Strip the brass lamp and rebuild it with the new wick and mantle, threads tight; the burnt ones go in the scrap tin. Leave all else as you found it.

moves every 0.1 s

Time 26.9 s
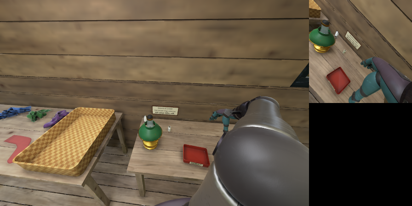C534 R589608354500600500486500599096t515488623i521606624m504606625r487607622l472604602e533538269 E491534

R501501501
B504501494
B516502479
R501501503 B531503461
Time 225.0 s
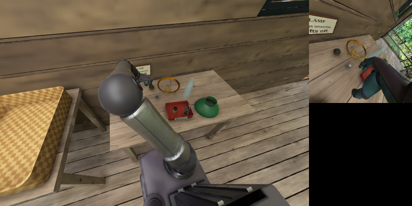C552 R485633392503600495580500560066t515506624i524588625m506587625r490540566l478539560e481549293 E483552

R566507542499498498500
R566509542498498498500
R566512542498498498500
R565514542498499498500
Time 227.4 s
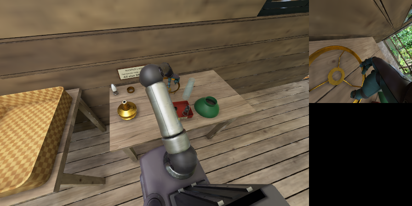C552 R542662429509599489577500564066t515498625i520597626m505561612r490540566l478539560e497571337 E483552

Rt500487498i494511497m500473459
Ri498506499m500491475
Ri498502499m501497491
R501500499i499500500m501499494
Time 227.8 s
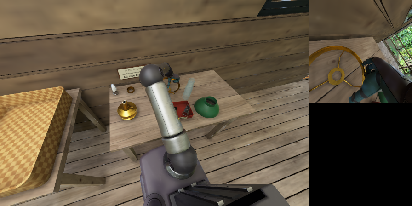C552 R542662429509599489577500564072t515488623i516605624m506543579r490540566l478539560e497571337 E483552

hold
hold
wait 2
R500501499t501516501i500483500
R500503499t501517500i500482498
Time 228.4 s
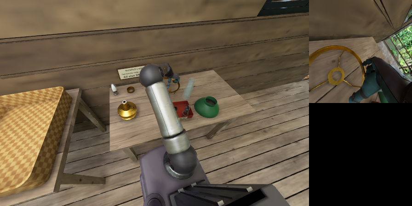C552 R542662429509599489577500564065t515492624i515600625m506543574r490540566l478539560e497571337 E483552

R500505499t500514497i500485493
R500507499t500510491i501487484
R500510499t500511484i501489486
R500512499500501500500t500510487i501491492
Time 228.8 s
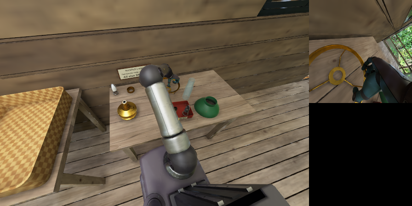C552 R542664429509599489577500564033t516512615i516577609m506543574r490540566l478539560e497572338 E483552

R500513499t501511492i501491499
R500513499t501510497i501489500
R500513499t502511499i501495500
R500513498500501500500t501508500i501496500
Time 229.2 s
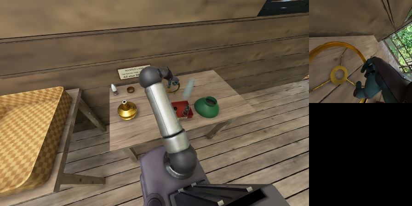C552 R542669428509599489578500563015t517525607i517566608m506543574r490540566l478539560e496575340 E483552

R500513498t499499500i500498499
R500513499t499496499i501495498m500500498r500500499l501501499
R500513499t500501500i500499500m500501500r500501500l501500500
R500514499t501503500r500500501
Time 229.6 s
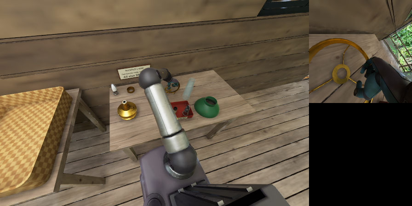C552 R542674428509599489578500562012t517526606i518563607m506543573r490540566l479539559e495577341 E483552

R500513499500501500500t501504500m500500501r500500501
R499513498t500501499i500498499r500500499
R499512499t500502498i501496498m500500498r500500497l500501498
R500512499t500501500i500501500m500501500r500500499l500501500
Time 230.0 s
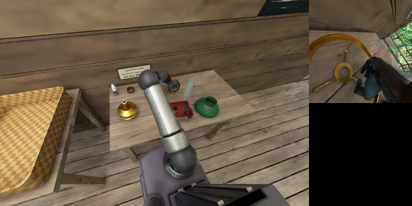C552 R542678428509599489579500562008t517529606i518562607m506543574r490540565l479539559e494580342 E483552

R500510499m500500501r500500501l500500501
R500508499i499502501
R500506499
R500506499500501500500
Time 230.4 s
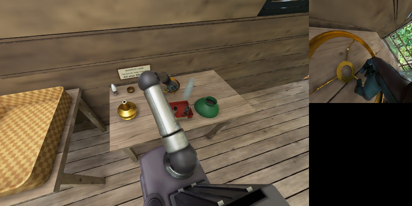C552 R541682428509599489579500562008t518530606i518564608m506543574r490540566l479539560e494582343 E483552

R500510499
R501515499
R501516499
R501514499
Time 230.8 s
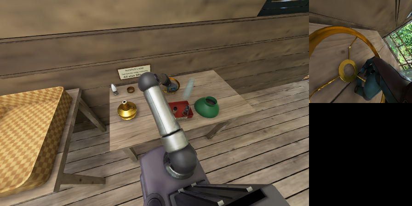C552 R541686428509599488579500561008t518530606i518564608m506543574r490540566l479539560e493585344 E483552

R500509500
hold
hold
hold
Ri499501502
